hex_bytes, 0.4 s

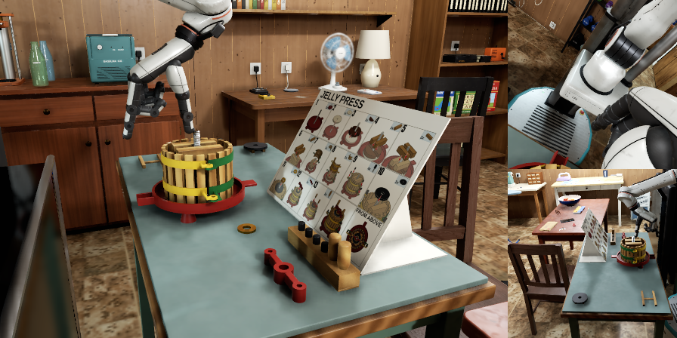R -208 202 919, 1 100 1, -95 2 -31, 74, tips 21 3 180, 27 139 180, 7 59 120, -14 57 94, -30 55 85. Base. Camera 414, 0 31 95, 100 0 0

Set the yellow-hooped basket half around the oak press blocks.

8028047F58008008003CD8017BC7E77C38017F58058077E4800800800800800800800800800
